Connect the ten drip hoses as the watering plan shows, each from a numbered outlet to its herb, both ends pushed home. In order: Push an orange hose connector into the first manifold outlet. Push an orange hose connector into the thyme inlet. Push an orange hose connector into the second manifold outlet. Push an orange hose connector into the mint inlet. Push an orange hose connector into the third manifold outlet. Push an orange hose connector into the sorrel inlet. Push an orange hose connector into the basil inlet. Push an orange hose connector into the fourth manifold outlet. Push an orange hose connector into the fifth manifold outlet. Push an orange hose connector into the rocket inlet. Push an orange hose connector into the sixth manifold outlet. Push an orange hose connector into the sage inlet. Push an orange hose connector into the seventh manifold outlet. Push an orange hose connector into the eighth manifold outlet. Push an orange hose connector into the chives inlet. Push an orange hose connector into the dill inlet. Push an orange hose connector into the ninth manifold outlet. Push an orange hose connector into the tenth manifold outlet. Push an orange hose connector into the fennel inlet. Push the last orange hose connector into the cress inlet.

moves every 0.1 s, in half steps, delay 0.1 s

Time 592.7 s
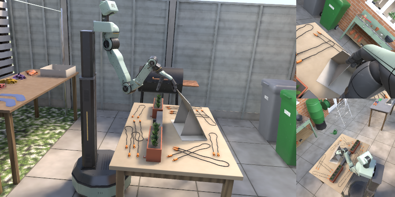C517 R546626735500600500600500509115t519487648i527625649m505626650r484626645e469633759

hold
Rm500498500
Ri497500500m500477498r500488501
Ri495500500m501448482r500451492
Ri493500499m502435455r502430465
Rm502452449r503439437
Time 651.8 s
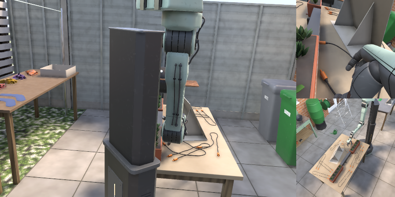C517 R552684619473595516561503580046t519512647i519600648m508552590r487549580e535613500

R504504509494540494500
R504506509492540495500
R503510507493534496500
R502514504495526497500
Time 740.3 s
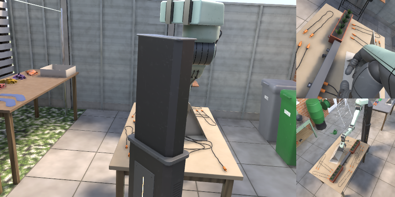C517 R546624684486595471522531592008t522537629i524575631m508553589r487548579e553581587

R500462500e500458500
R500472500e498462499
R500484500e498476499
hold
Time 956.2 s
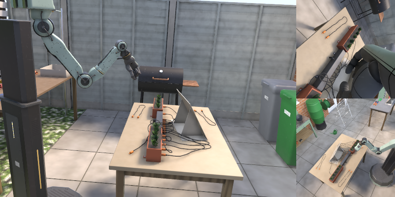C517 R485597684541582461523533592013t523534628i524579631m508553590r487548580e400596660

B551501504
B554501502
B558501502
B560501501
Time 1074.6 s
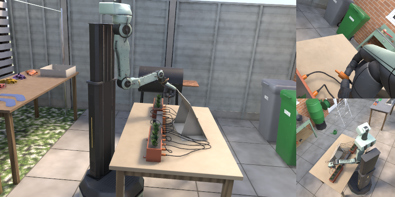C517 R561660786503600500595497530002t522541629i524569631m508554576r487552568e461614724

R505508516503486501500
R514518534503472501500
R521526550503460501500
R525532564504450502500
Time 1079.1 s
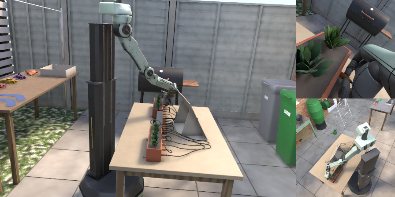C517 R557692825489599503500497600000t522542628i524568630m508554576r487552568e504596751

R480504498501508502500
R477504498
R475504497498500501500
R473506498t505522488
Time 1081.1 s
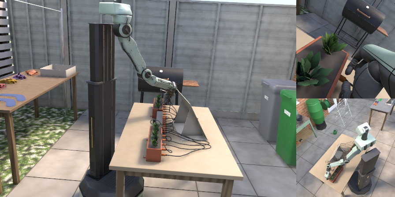C517 R556688825488599504505497600012t519535628i523578630m508553579r487551570e500599749

R516444476493498497500t502489502i499510500m500500507r500499506
R523448450486496497500t499490507i498510504m500499506r500498505
R535460420476492496500t497490512i497510509m500499505r500498505
R542474397469490496500t498490515i498507513
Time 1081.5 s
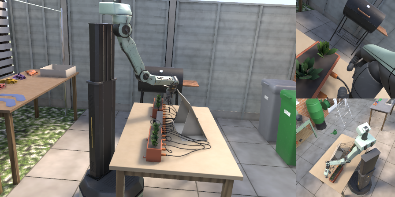C517 R561676816491600497503504600032t521521633i521591633m508552588r487549577e497602745

R541486388465488493500t500491513i499508515m500500501
R537496384461488491500t502496507
R530504381459486490500i500504505
R524508382459484490500t502500501
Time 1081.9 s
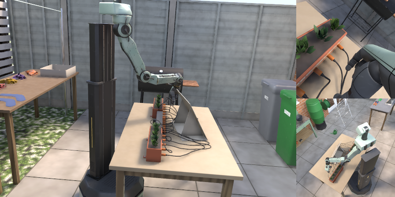C517 R569674791499596471496529596046t521512648i520601650m508552589r487548580e499602742

R517512398461484491500t502497500
R514518416467488492500t501495500i500499500
R508524444474490492500t498496499
R503524467482492494500t497498500
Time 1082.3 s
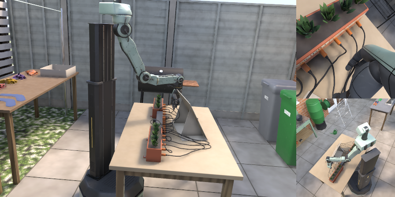C517 R573677769508585448489552584048t523510648i519602650m508552589r487548580e498603739

R502514487489494497500t497500501
hold
Rt499501500
R499500498t500501500
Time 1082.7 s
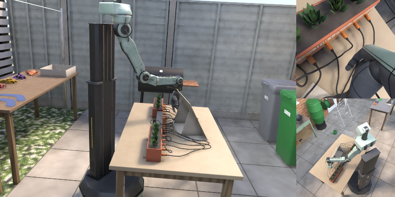C517 R574679766512581443487558580048t520510649i520602650m508552589r487548580e498603740

hold
hold
hold
hold
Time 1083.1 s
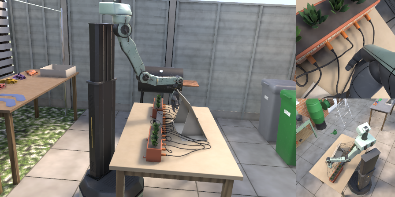C517 R573679766512581443487558580048t520510649i520602650m508552589r487548580e498603740

hold
R500500500
hold
hold
R496486500503502501500
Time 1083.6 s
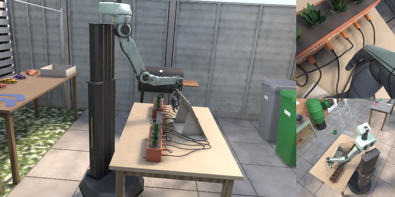C517 R573679766512581443487558580047t520510649i520602650m508552589r487548580e498603740

R489466497504504502500
R481446493505506504500
R474430488506508506500
R467428485507508507500
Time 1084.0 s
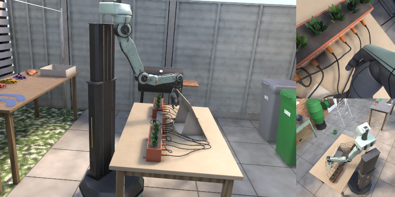C517 R570670765509584446489555583047t520510649i519602650m508552589r487548580e495604738

R466438483507508507500
R471452483504506507500
R478466488501506506500
R487482494
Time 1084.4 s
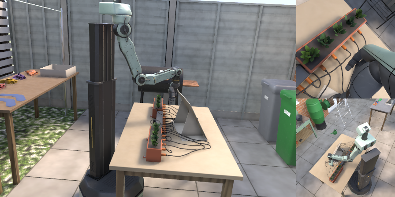C517 R563658762503587450491550586047t520510649i519602650m508552589r487548580e491607734

R494494499
hold
R500500500500500500500
hold
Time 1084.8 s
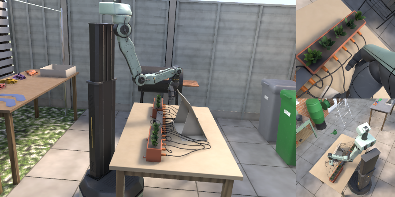C517 R562656762501586450492550586047t520510649i519602650m508552589r487548580e490607734

hold
hold
hold
hold
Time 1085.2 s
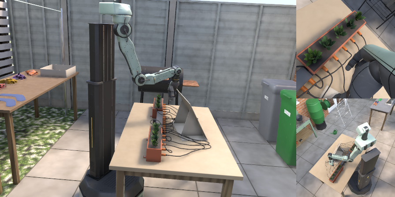C517 R562656761501587450492550586047t520510649i519602650m508552589r487548580e490607734

hold
hold
hold
hold
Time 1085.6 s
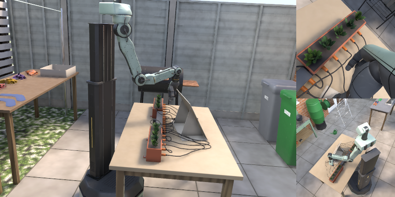C517 R562656761501587450492550586047t520510649i519602650m508552589r487548580e490607734

done
